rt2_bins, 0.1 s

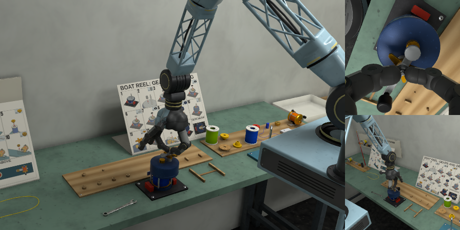R 615 150 137, 0 0 -100, 95 32 0, 4, tips 0 -14 158, 30 105 171, 0 13 160, -30 103 172. Base. Camera -475 1153 926, 68 -62 -40, -65 -75 7

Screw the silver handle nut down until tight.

0 128 128 128 128 128 127 255 128 128 127 128 127 128 128 128 128 128 128 128 128 128 128
